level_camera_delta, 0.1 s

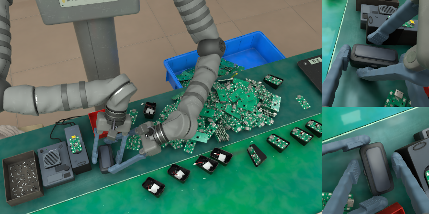R -147 911 436, -21 88 -43, -96 -27 -10, 60. L -132 904 445, -88 42 -20, -23 0 97, 90. Camera 940, 2 82 58, 100 -3 0

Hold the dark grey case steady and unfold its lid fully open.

R500501500500500500478 L503512501501499498499
